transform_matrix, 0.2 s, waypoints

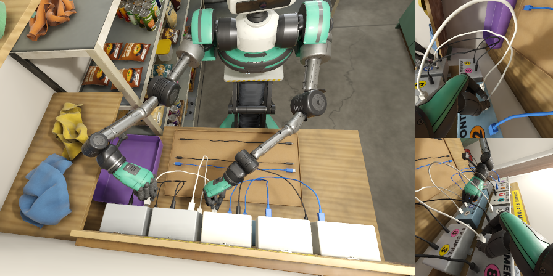R 683 -330 372, 60 3 -80, 2 100 5, 5, tips 15 33 124, 16 60 125, 7 45 62, -10 43 55, -22 42 51. L 677 -138 212, 71 -3 -70, -1 100 -4, 0, tips 15 -39 125, 17 -54 126, 6 -45 63, -10 -43 56, -22 -42 51. Base. Camera 770 -41 1034, -40 -16 -90, -9 99 -14
right matrix: -0.799 0.015 0.601 0.683 0.039 0.999 0.027 -0.330 -0.600 0.046 -0.799 0.372; gripper: 0.005; thumb: 0.015 0.033 0.124; index: 0.016 0.060 0.125; middle: 0.007 0.045 0.062; ring: -0.010 0.043 0.055; little: -0.022 0.042 0.051
left matrix: -0.702 -0.007 0.712 0.677 -0.035 0.999 -0.025 -0.138 -0.711 -0.043 -0.702 0.212; gripper: 0.000; thumb: 0.015 -0.039 0.125; index: 0.017 -0.054 0.126; middle: 0.006 -0.045 0.063; ring: -0.010 -0.043 0.056; little: -0.022 -0.042 0.051
base: 0.000 0.000 0.000

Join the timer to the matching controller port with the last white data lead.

right matrix: -0.820 0.008 0.572 0.684 0.035 0.999 0.037 -0.329 -0.571 0.050 -0.820 0.370; gripper: 0.000; thumb: 0.016 0.044 0.121; index: 0.018 0.048 0.122; middle: 0.007 0.045 0.063; ring: -0.010 0.042 0.056; little: -0.021 0.041 0.051
left matrix: -0.699 -0.012 0.715 0.680 -0.037 0.999 -0.019 -0.137 -0.714 -0.040 -0.699 0.212; thumb: 0.016 -0.054 0.119; index: 0.019 -0.038 0.120; middle: 0.006 -0.044 0.065; ring: -0.010 -0.042 0.058; little: -0.022 -0.042 0.052
